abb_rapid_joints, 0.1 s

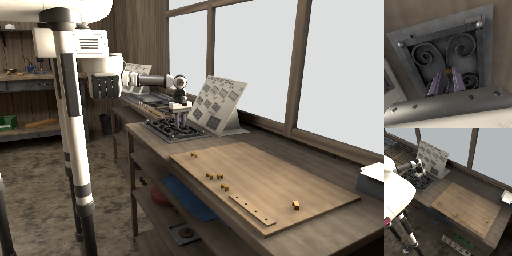R joints -84 88 94 111 93 87 62, 650 222 47, 0 0 -100, -100 -1 0, 22. Torso joints 625. Base. Camera 33 -1001 434, 47 84 -28, 87 -49 1
MoveAbsJ [-83.9,88.0,93.9,110.6,93.2,86.9,62.4], vmax, fine, tool0;
g_MoveTo 21.8;
Set_torso [624.9];
Set_base [0.0,0.0,0.0];

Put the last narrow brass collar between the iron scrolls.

MoveAbsJ [-82.9,89.2,92.4,115.1,91.7,88.0,57.6], vmax, fine, tool0;
g_MoveTo 25.8;
